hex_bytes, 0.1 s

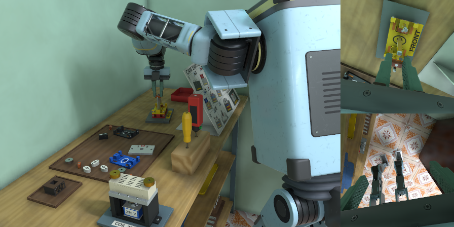R 497 271 1164, 0 100 0, 98 0 18, 110. L -75 450 1278, -2 100 0, 99 2 -14, 19. Base. Camera 572, -2 39 92, 100 4 0

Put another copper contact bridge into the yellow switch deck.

8008008008008008000008068028A1800800800DA6800800800
